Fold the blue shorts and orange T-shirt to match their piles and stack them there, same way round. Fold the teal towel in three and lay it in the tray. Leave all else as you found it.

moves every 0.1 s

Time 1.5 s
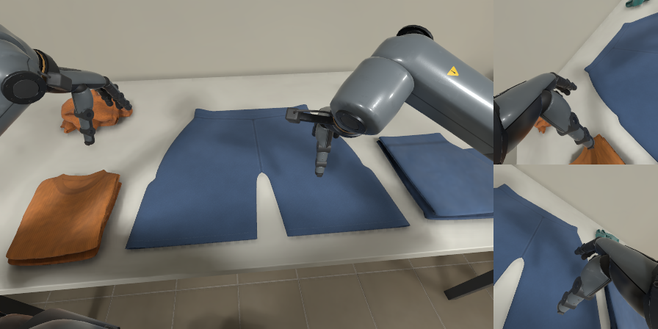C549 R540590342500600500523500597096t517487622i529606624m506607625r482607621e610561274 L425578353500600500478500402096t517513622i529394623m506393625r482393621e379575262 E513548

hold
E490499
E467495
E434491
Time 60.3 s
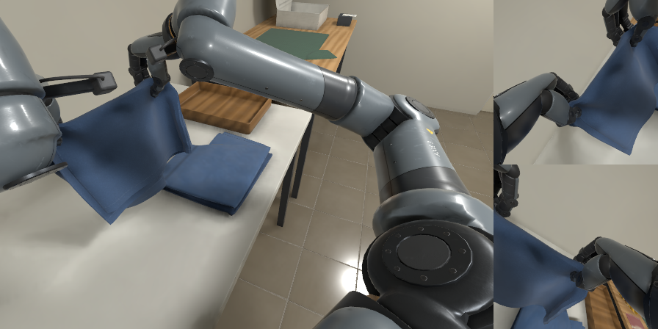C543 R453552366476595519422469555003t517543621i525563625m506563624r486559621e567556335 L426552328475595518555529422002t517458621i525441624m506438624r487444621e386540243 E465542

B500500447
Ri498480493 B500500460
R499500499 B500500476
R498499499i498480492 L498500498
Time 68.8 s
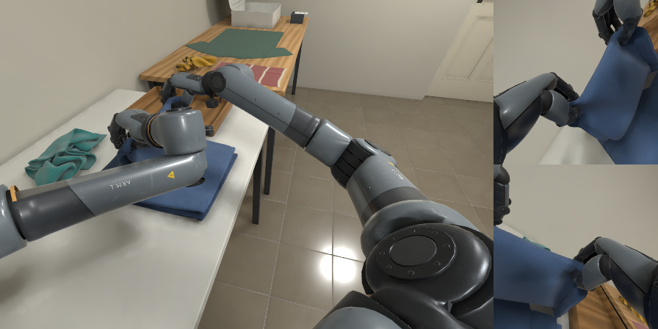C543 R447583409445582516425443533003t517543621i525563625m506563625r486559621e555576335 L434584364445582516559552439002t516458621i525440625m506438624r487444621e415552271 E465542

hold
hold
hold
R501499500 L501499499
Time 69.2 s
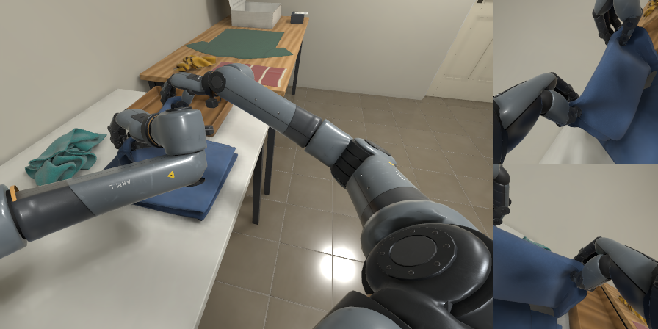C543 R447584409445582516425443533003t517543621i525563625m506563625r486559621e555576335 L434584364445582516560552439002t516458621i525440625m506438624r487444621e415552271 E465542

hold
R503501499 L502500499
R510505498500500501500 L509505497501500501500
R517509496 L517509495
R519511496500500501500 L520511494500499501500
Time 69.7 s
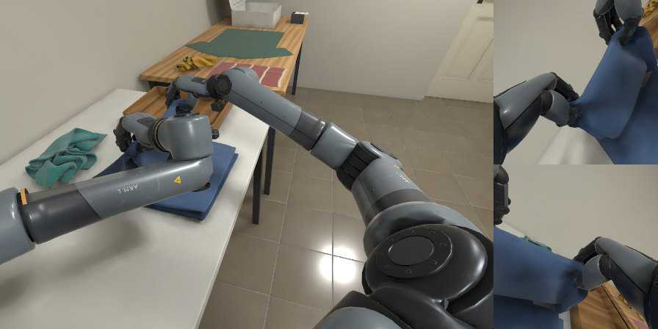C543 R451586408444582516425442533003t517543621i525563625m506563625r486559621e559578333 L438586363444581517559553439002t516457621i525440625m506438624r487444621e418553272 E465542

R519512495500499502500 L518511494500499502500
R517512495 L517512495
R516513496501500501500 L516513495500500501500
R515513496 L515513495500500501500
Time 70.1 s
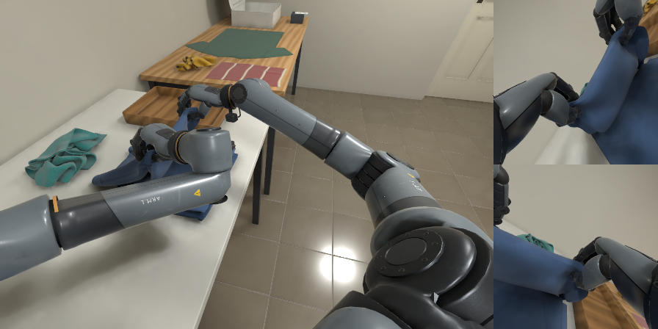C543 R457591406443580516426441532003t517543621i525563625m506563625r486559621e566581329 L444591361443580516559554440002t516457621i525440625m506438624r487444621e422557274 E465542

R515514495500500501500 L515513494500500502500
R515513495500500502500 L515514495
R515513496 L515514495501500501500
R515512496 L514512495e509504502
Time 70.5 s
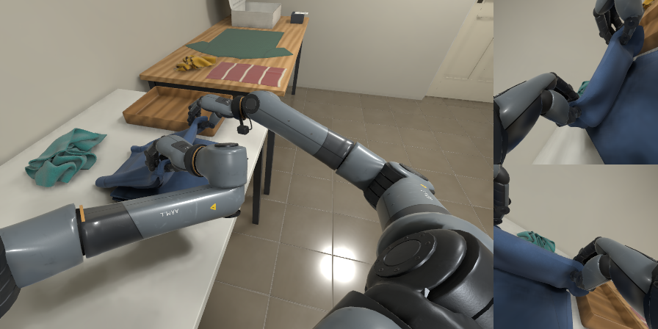C543 R464598404441579517427439532003t517543621i525563625m506563625r486559622e571584325 L452598359441579517557556440002t516457621i525440625m506438624r487444621e427561275 E465542

R514512496 L514512495
R514512496 L514512495
R514511497e509502493 L514511496
R513511496e509502493 L513511496
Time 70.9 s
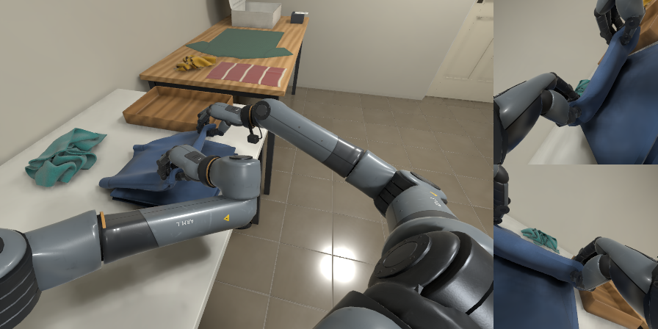C543 R471603402441579517427439532003t517543621i525563625m506563625r486559622e575586322 L458603357441579517557556440002t516457621i525440625m506438624r487444621e431563276 E465542

R513511496500500501500e508504493 L513512495
R512511496 L513511495e509499502
R511509497 L511509496e509494503
R507505499 L507505498e506496502
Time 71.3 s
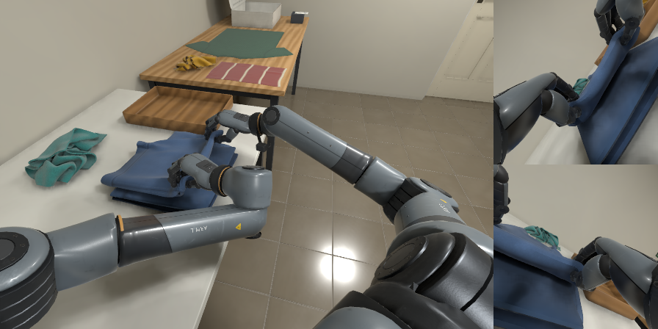C543 R476608401441579517428439532003t517543621i525563625m506563625r486559622e579587318 L463608356441579517557556440002t516457621i525440625m506438624r487444621e436563277 E465542

L502501499499500500500
hold
hold
R500499500
hold
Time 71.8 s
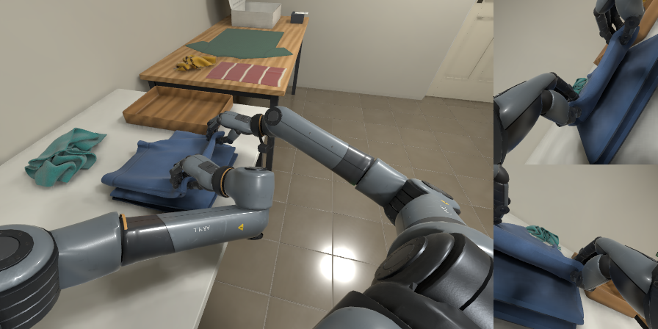C543 R476608401441579517428439532003t517543621i525563625m506563625r486559622e579587318 L463608356441579517557556440002t516457621i525440625m506438624r487444621e436563277 E465542

hold
R502500499 L502501498
R504501497 L504502497500501500500e500495500
R505502496 L505502496499501499500e500492501
R506503496 L505502495499501499500e500493501
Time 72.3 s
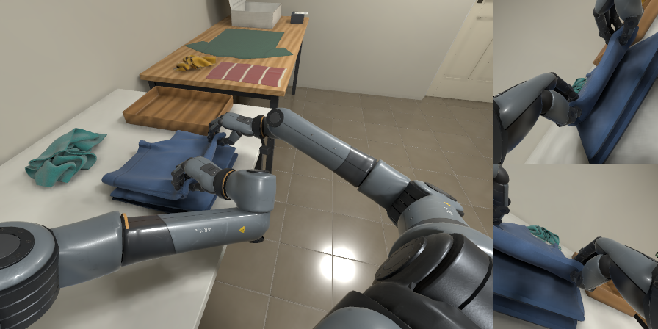C543 R478609400441579517428439532003t517543621i525563625m506563625r486559622e580588317 L465609355441579517557555439002t516457621i525440625m506438624r487444621e437561277 E465542

R505503496 L505503495499501499500
R505503495 L505503495499501499500
R506503495 L506503495498502499500
R506502495 L506503495
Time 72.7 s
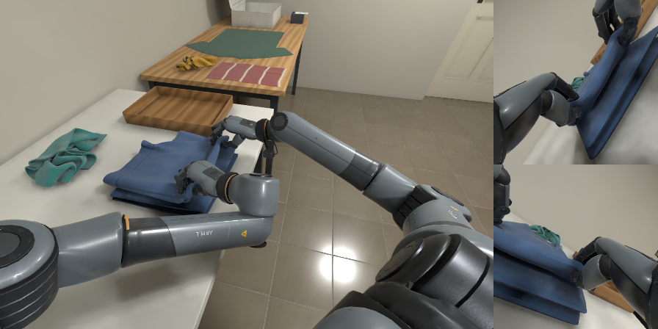C543 R480611398441579517428439532003t517543621i525563625m506563625r486559622e582588315 L467611353443580517556554437002t517457621i525440625m506438624r487444621e437561277 E465542

R506502496 L506503495
R505503496 L506503495499501499500
R505503496500500499500 L505503496
R504502497 L504503496499501500500
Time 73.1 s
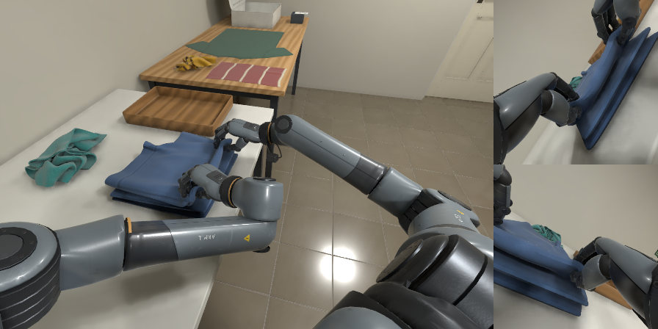C543 R482612396441579517427439532003t517543621i525563625m506563625r486559622e584589313 L469612351443581516556552436002t517457621i525440625m506438624r487444621e437562277 E465542

R503501498 L503501497499501500500
hold
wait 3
Rt503519491i499483493m500491496 Lt504479490i499517493m500509497r500501500
Rt501505498i499490497m500494498r500501499 Lt502494498i499508497m500505499r500497500
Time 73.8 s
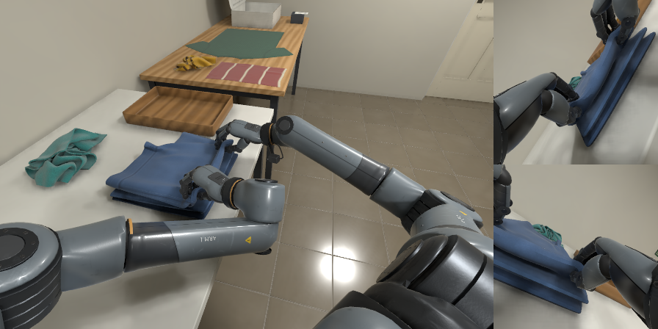C543 R483613396441579517427439532003t517543621i525563625m506563625r486559622e585589313 L470612351443581516556552435002t517458621i525440625m506438624r487444621e437562277 E465542

Rt500492502i500497499m500497499r500502499 Lt500507502i500501500m500501500r500495500
Rt500490503i500498500m500498500r500502500 Lt500509502i500499500
Rt500491502m500498500r500502500 Lt500509502
Rt500492501i500501500m500501500r500503500 Lt500506501r500499500
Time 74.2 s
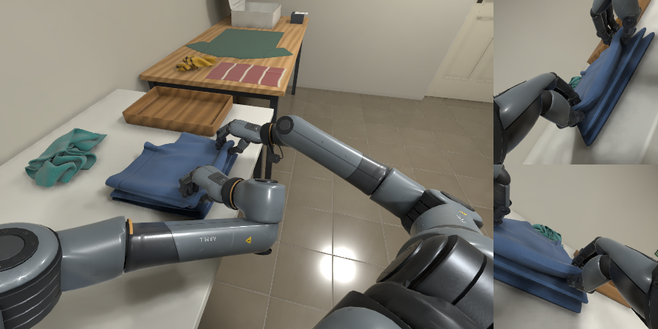C543 R483612396441579517427439532013t517532624i525561625m506561625r486561621e585589313 L470612351444581516556552435013t517468624i525439625m506439625r486439621e437562277 E465542

R498500499t500493501i500502500m500502500r500503500 L499500500t500506500i500497500m500498500r500497500
Rt500497500 Lt500502500
Rt500501500i500502500 Lm500498500
R500500500m500501500r500501500 Lm500498500r500498500
R501500500t500500499i500503500m500503500r500503500 Lt499503499i500498500m500497500r500497500
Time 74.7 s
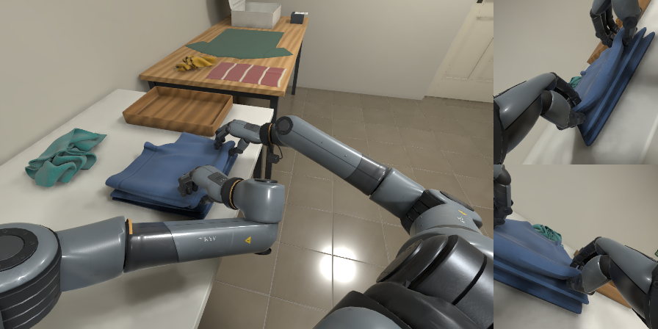C543 R483613396441579517427439532019t517529624i525564625m506564625r486564621e585589313 L470613351444581516556552435018t517471624i525436625m506436624r486436621e437562277 E465542

Rt500500499i500501500m500502500r500501500 L500500499t499501499i500499500m500499500r500499500
R501499499t500496500i500504500m500504500r500504500 L501500499500501499500t499506499i500496500m500496500r500496500e499496501
R502499499t500498500i500502500m500502500r500502500 L502499499t500503500i500498500m500498500r500498500e499492501
R502499499t500495500i500505500m500505500r500505500 L502498498t500508500i500495500m500495500r500495500e502494502
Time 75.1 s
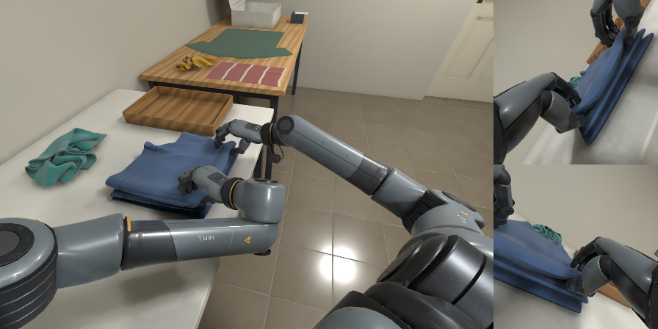C543 R484612395441579517427439532025t517526623i525567625m506568625r486568621e585588312 L470612350444581517556551435025t516474623i525433625m506433624r486432621e437560277 E465542

R502498499500500499500t500499500i500501500m500501500r500501500 L502499498t500504501i500498500m500498500r500498500
R503498499t500495500i501506500m500505500r500505500 L502499499499501499500t500506500i501494500m500494500r500495500
Rt500499500i500501500m500501500r500501500 L502499499t501503501i500498500m500498500r500498500
R502499499t500494500i501506500m500506500r499506500 L503499498499501499500t501508500i501494500m500494500r499494500
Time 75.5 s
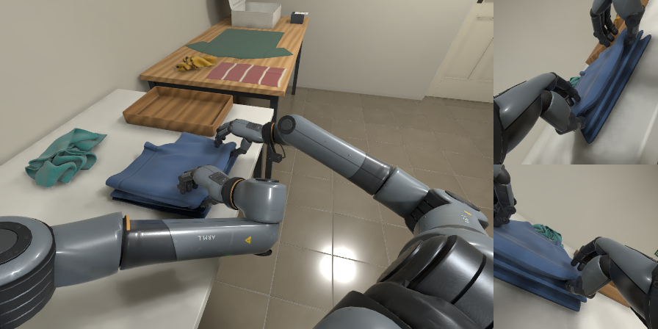C543 R484612395442580517427440532033t517522623i526571625m506571625r485572621e586588312 L471612350445582516555550434034t517479623i526428625m506428624r485428621e437560277 E465542

R503499499499500499500t500499500i500501500m500501500r500501500 L504499497499501499500t501505500i500499500m500499500r500498500e499494500
R505498498t500494500i501506500m500506500r499506500 L504498497499501499500t500509500i500495500m500495500r500495500e500490501
R506497497499500498500t500499500i500501500m500501500r500501500 L505496496499501498500t500501500i500498500m500498500r500499500e501490502
R508496496499501498500t500494500i501506500m500506500r499506500 L507496494498502497500t500503500i501495500m500495500r500495500e497492500
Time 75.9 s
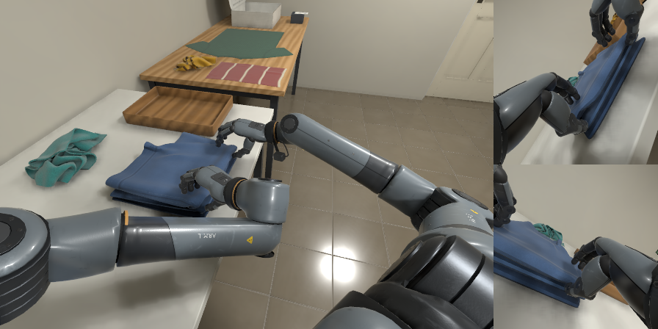C543 R486611394444581516426442533041t517518623i526576625m506576625r485576621e588586312 L473611348447583516555548432046t517486623i526424625m506424625r485424621e437557278 E465542

R510495496499501498500 L508494494497503497500t500501500
R511495496499500498500i500503500 L508494493497503497500m500497500
R510495496499500498500i500501500r500501500 L509495493498503497500
R510495496499501497500 L509495493497503497500
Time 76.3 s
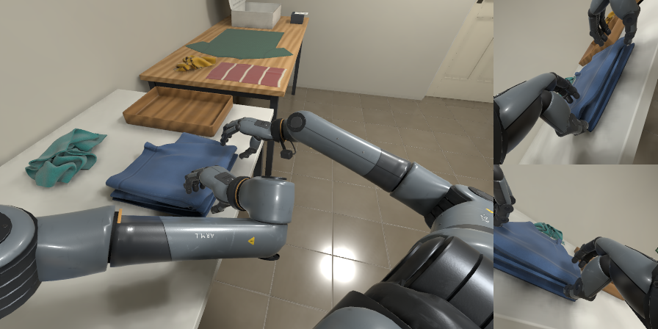C543 R491609392446583515424444534050t517514623i527580625m506580625r484580621e592583310 L477609345452586515554543428050t517487623i527421625m506420625r484420621e435555278 E465542

R511495496499501497500 L509495493497503497500e499492501
R510495496499500498500 L509495493498503497500e501488502
R510495496499500498500 L509495494498503497500e500489501
R509496496499500498500 L508495494497502497500e501490501
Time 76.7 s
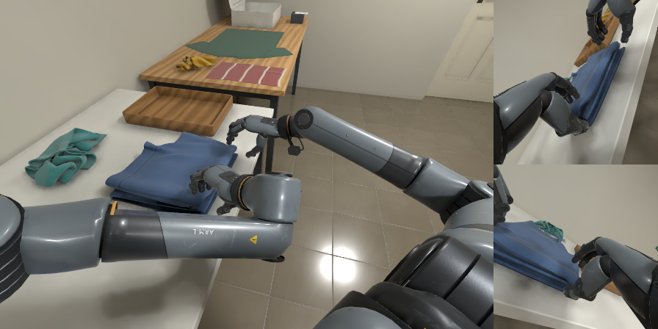C543 R496607390450585514422448536050t517514623i527580625m506580625r484580621e595578308 L481607342457589513552537423050t517487623i527420625m506420625r484420621e434551278 E465542

R507496497499500498500 L507496494497502497500e500490501
R506497498499501498500 L505497496e501490501
R504498498 L503498497499501499500e501491500
R502499499 L502499499e499494501
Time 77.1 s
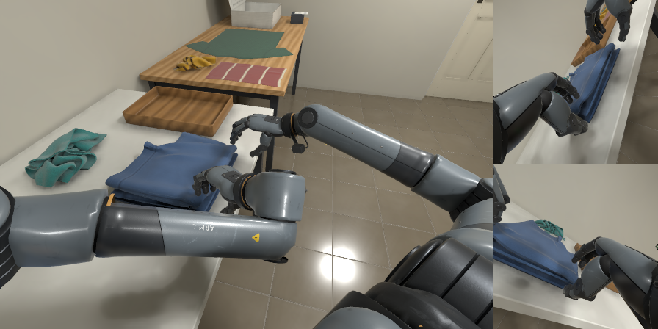C543 R499606390452586514422450537050t517514623i527580625m506580625r484580621e597576307 L483606340459591512552533421050t517487623i527420625m506420625r484420621e435546278 E465542

Le500497500
R500500500e500498501
hold
hold
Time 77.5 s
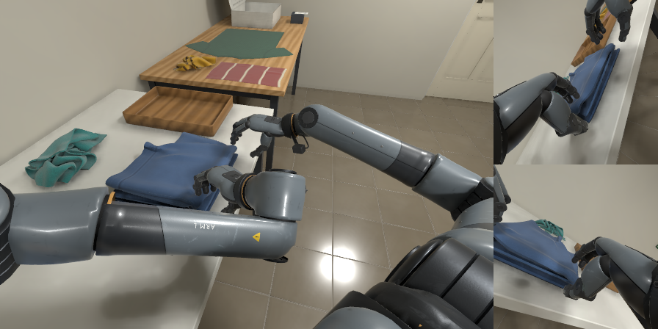C543 R499606390452586514422450537050t517514623i527580625m506580625r484580621e598575307 L484606341459591512552533421050t517487623i527420625m506420625r484420621e435545278 E465542

hold
hold
R503487497500502497500 L493485497500500497500e487483496
R506474493499504494500 L485471494501500494500e479466492
R506468489499505493500 L481464492501500492500e473461487
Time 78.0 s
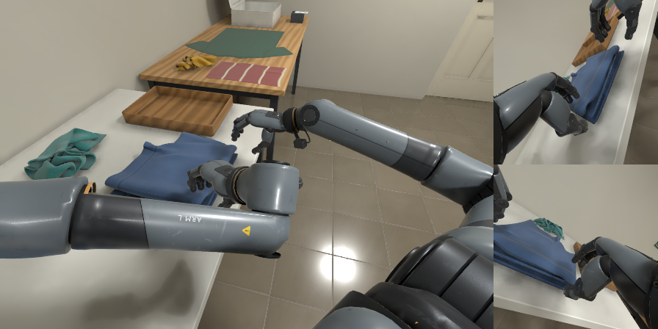C543 R500600388456589515421454540050t517514623i527580625m506580625r484580621e600568306 L480600339463592512553531421050t517487623i527420625m506420625r484420621e430538276 E465542

R505468488500505492500 L479464491501500492500e471472485
R504472490500505492500 L477468492501499492500
R504477491499506492500t500499500 L475473493500499492500t500501500i500499500m500499500r500499500
R504484491498505493500 L472480493500500494500
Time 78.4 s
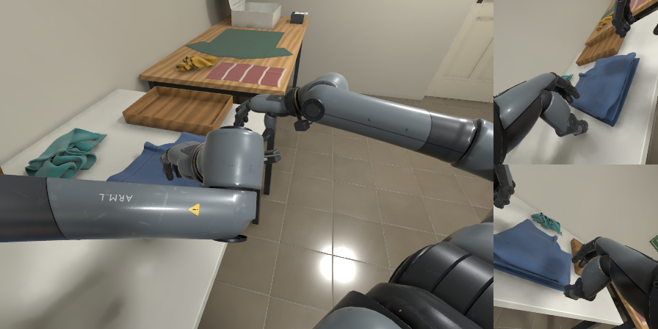C543 R503588384468593517419464547050t517514623i527580625m506580625r484580621e604554304 L471586336475596513557525422050t517487623i527420625m506420625r484420621e416529269 E465542

R503488491498504495500i500501500m500501500r500501500 L471485492500500497500t500502500i500498500m500499500r500498500
R504490491498503497500 L469488492500499498500t500501500m500499500e474493479
R506492491498503498500t500499500 L468489492t500502500i500498500m500498500r500498500
R505493491498503497500 L466489492500500499500
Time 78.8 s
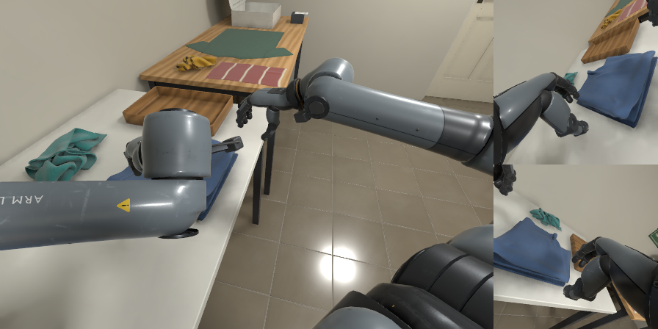C543 R505584380474595516420469551051t517513623i527581625m506581625r484581621e605553302 L459581333479597513559523422053t517488623i527419625m506419625r484418621e403527259 E465542

R504493491498503497500t500499500i500501500m500501500r500501500 L464489492500500498500t500502500i500498500m500498500r500498500
R504493490498502497500 L461490492
R504493490498503497500t500499500i500501500r500501500 L459491492500500499500t500502500i500498500m500498500r500498500e476497467
R504494491498503497500i500501500 L458491492500500498500e478496464
